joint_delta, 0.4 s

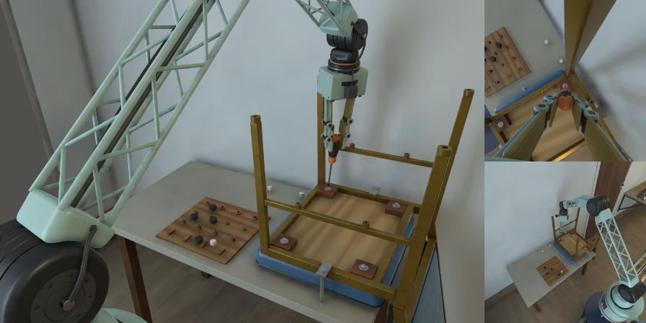R joints 54 46 79 6 52 -61, 603 -733 288, 10 0 -100, 8 -100 1, 32. Torso joints 46. Base. Camera -447 -189 803, 87 -20 -44, -25 -97 -6

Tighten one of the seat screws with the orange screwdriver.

R500499501501492125468 B500500500
